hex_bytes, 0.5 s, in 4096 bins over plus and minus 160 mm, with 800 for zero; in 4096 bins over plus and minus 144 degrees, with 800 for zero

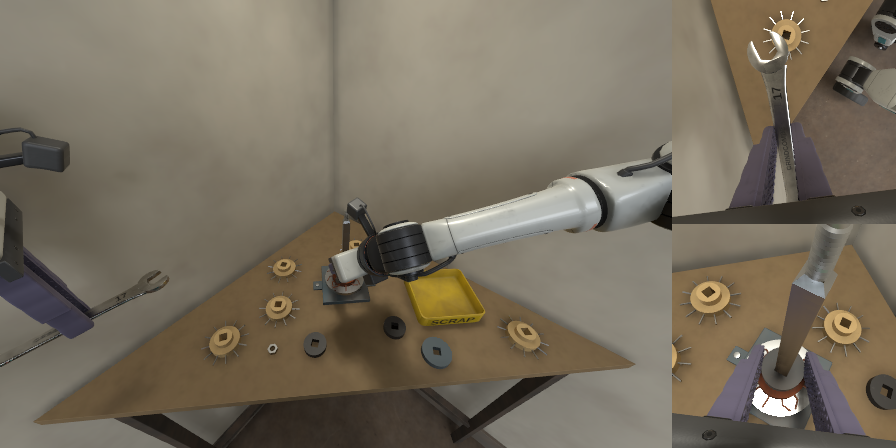R 19 434 379, -28 78 57, 90 0 44, 44. L -327 285 161, 0 100 0, 71 0 -71, 17. Base. Camera 506, 0 64 77, 100 0 0

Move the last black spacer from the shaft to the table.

9827FF62E800800800BC5800800800800800800FFF800800800
